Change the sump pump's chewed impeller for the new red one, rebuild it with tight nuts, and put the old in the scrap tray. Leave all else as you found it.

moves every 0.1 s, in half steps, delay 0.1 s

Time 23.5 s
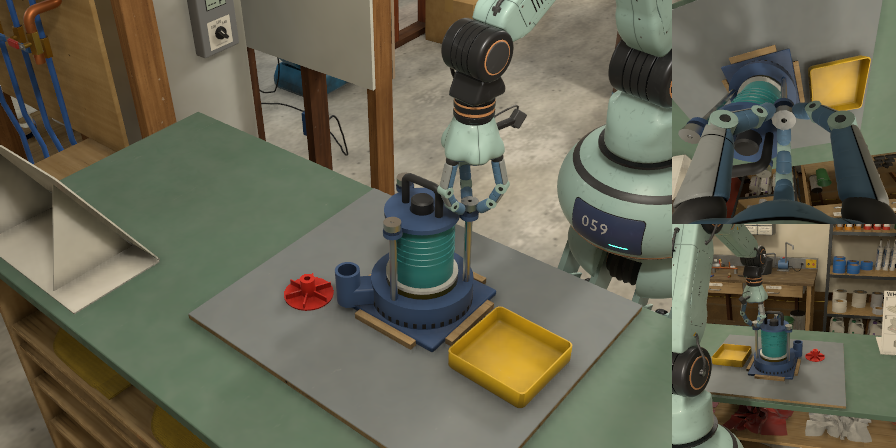C535 R544677508500600500515500401022t500480646i517510646m484510646e605576557

R500496500500396500500t500506497i493495497m507496497
R500496500500394500500t500507497i492495496m508495497
R500498500500402500500i491495496
R500500500500438500500
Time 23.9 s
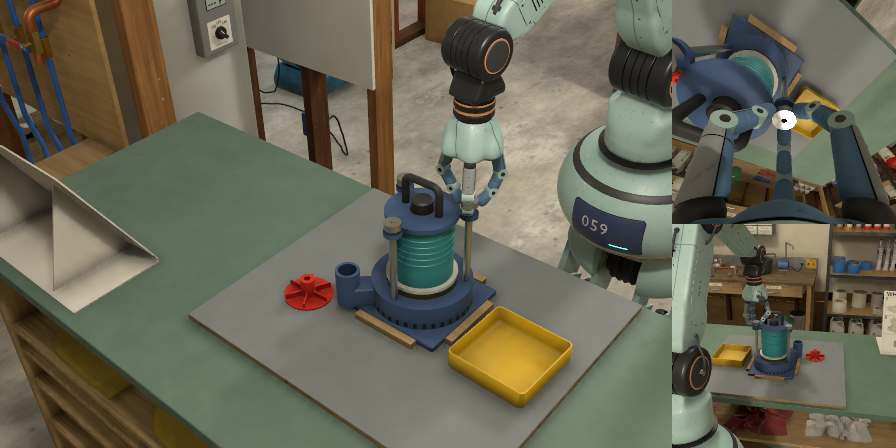C535 R544676508500600500580500441022t500481646i517510646m484510646e605575557

hold
R500498500500496500500t500506498i493495497m507496497
Rt500504499i494496498m505497498
R500500500
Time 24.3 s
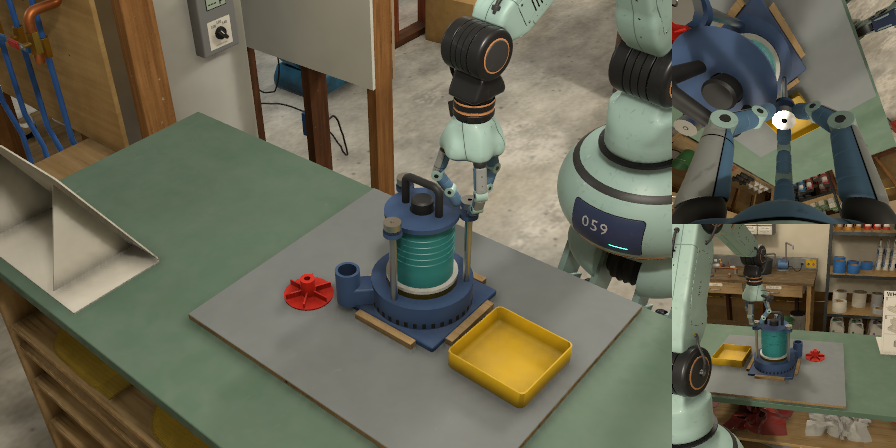C535 R544676508500600500594500465022t500481646i517510646m484509646e605575557

R500498500t500505498
R500480500i494496497
R502460500500502500500
R504442504500510500500
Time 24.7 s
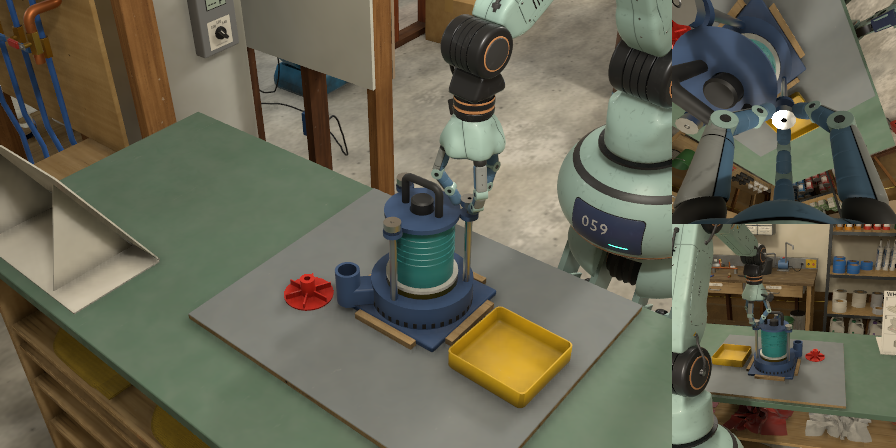C535 R544674508500600500594500465022t500480646i517510646m483509646e606575558

R508432508500518500500
R522438520500526500500
R538452532500534500500t500506497i493495496m507496496
R550478540500536500500t500507497i492494496m508496496
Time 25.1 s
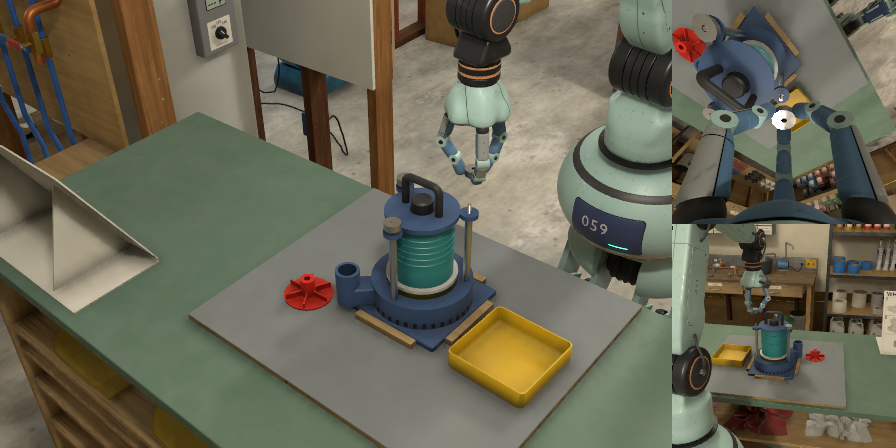C535 R547660511500600500587500451022t500480646i517510646m483509646e614571564

R556502544500536500500m509495496
R552522544500536498500
R546538540502536498500i491495496m508496497
R540550534502536498500t500506498i492496497m506497498
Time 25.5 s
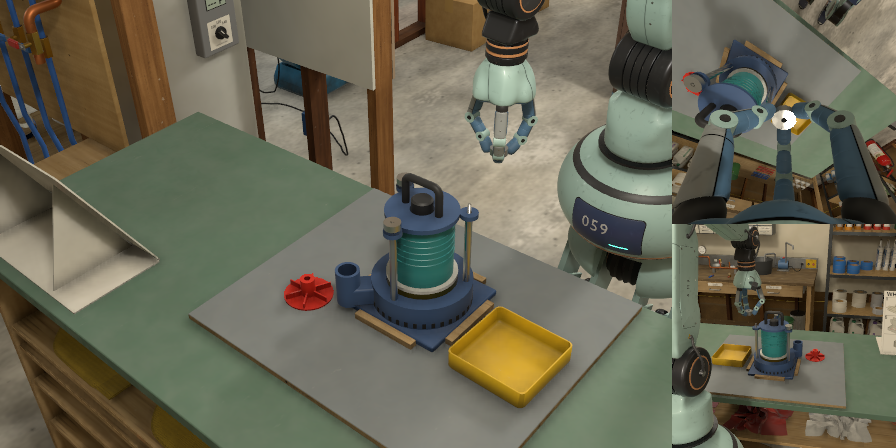C535 R558662521500600499570500429022t500481646i517509646m484509646e623568571

R536558528500538500500t500505498i493496497m505497498
R530562524500538500500t500506498m507496497
R526566522500536500500t500507497i492494496m508495496
R520568518500536500500i491494496
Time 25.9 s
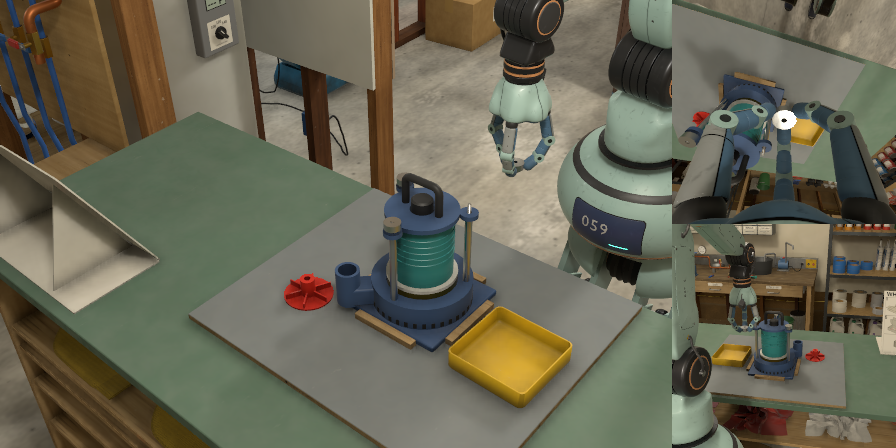C535 R566675527500600500547500412022t500481646i517510646m484509646e625568573

R518570516500536500500
R514570512500536500500
R512572510500536500500
R510572508500536500500
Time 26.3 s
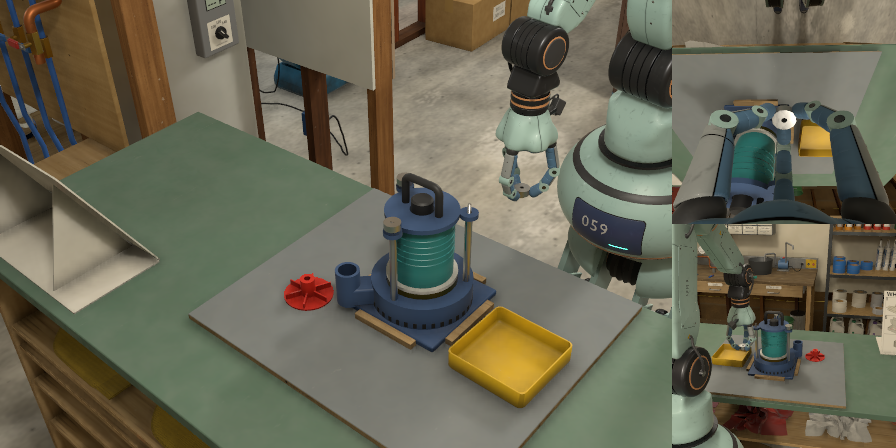C535 R569688530500600500525500403022t500481646i517509646m484509646e621568570

R508574506500536500500
R506574504500536500500
R504574504500536500500
R502570502498534500500
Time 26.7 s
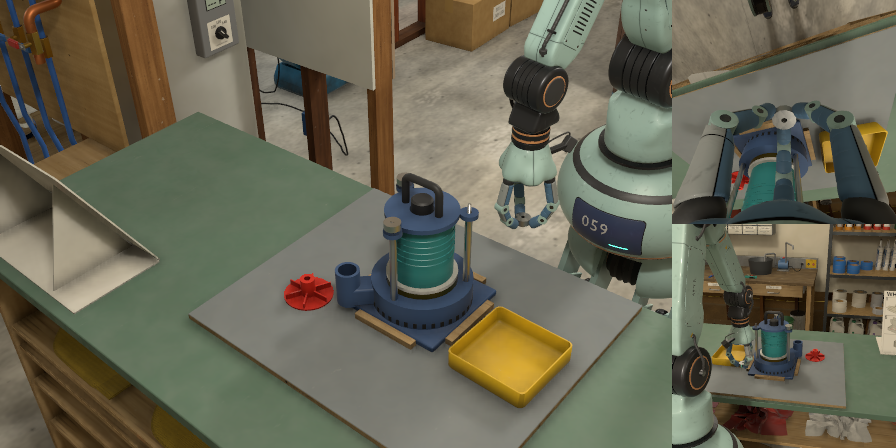C535 R571705531500600500498500400022t500481646i517509646m484509646e612572562

R502564502498532500500
R502550502500522500500
R500534500500510500500
R500518500500504500500t500506497i493495496m507497497
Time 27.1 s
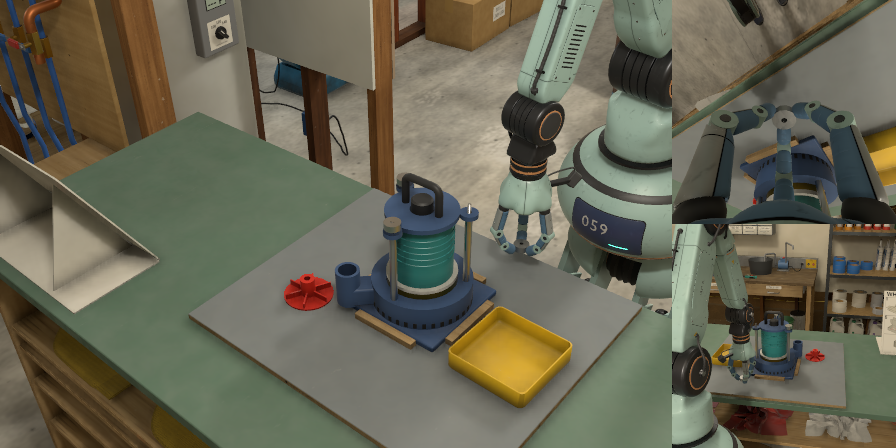C535 R571718532500600500476500403022t500481646i517509646m484509646e602577555

Rt500505498i494496497m505497498
hold
hold
R500512500
